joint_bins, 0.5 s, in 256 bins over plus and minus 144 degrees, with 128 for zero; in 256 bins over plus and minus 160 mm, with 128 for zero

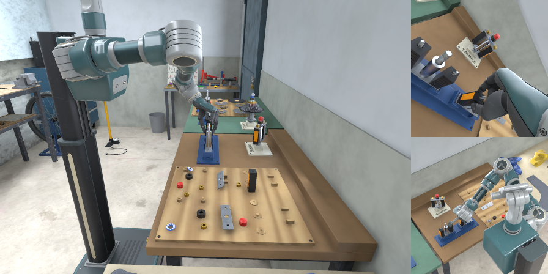R joints 100 11 -117 117 54 -87 106, 453 37 96, 2 -25 -97, 100 3 1, 9, tips 15 30 124, 15 63 125, 6 44 63, -10 42 56, -22 42 51. Torso joints 728. Base. Camera 498 -869 440, -6 92 -38, 100 7 1

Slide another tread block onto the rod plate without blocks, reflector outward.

128 128 128 128 128 128 128 29 127 112 133 126 144 134 128 128 128 128 127 128 128 128 128 128 128 128 128
